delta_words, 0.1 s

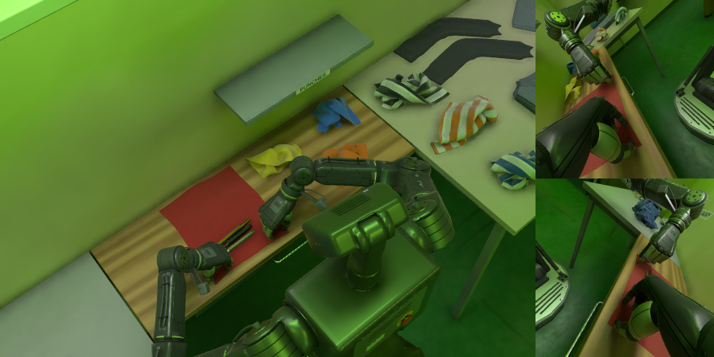R -51 1618 886, 0 100 -1, -79 0 -62, 17, tips 15 24 125, 15 69 126, 7 43 74, -10 40 66, -21 39 60. L -213 1618 762, 1 100 0, -79 1 -61, 17, tips 15 -25 124, 15 -69 125, 6 -43 74, -10 -40 66, -21 -39 60. Base. Camera 2433, -4 83 55, 100 5 0

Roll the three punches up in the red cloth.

R down 1 tipaway 0 close 2t501503500i500498500m500500500l500500500 L right 1 down 1 away 1 close 1t500498500i500502500m500500500r500500500l500500500 B500500500
